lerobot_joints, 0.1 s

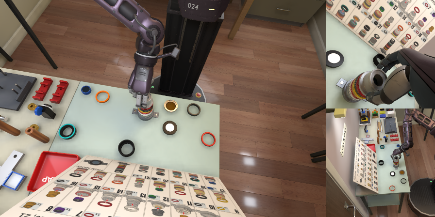R joints 120 39 -141 137 43 -63 116, 426 -134 124, -1 0 -100, 100 -8 -1, 49, tips 13 9 105, 20 70 106, 5 70 106, -8 34 54, -18 33 49. Torso joints 668. Base. Camera 712 -69 621, -46 0 -89, -16 98 8
{"j1.pos": 119.8, "j2.pos": 39.1, "j3.pos": -140.6, "j4.pos": 136.7, "j5.pos": 42.7, "j6.pos": -63.1, "j7.pos": 116.3, "grip.pos": 61, "thumb_x.pos": 12.8, "thumb_y.pos": 8.5, "thumb_z.pos": 104.6, "index_x.pos": 19.6, "index_y.pos": 70.0, "index_z.pos": 105.7, "middle_x.pos": 5.0, "middle_y.pos": 70.0, "middle_z.pos": 105.5, "ring_x.pos": -8.0, "ring_y.pos": 33.6, "ring_z.pos": 54.1, "little_x.pos": -18.2, "little_y.pos": 32.9, "little_z.pos": 49.4, "t1.pos": 667.7, "forward.pos": 0.0, "left.pos": 0.0, "turn_left.pos": 0.0}

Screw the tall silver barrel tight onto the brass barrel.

{"j1.pos": 118.1, "j2.pos": 52.4, "j3.pos": -138.4, "j4.pos": 133.6, "j5.pos": 42.4, "j6.pos": -43.5, "j7.pos": 78.5, "grip.pos": 61, "thumb_x.pos": 12.6, "thumb_y.pos": 8.7, "thumb_z.pos": 104.6, "index_x.pos": 19.7, "index_y.pos": 70.2, "index_z.pos": 105.7, "middle_x.pos": 5.0, "middle_y.pos": 70.1, "middle_z.pos": 105.6, "ring_x.pos": -8.1, "ring_y.pos": 34.1, "ring_z.pos": 55.0, "little_x.pos": -18.3, "little_y.pos": 33.4, "little_z.pos": 49.2, "t1.pos": 667.6, "forward.pos": -0.1, "left.pos": 0.0, "turn_left.pos": 0.0}
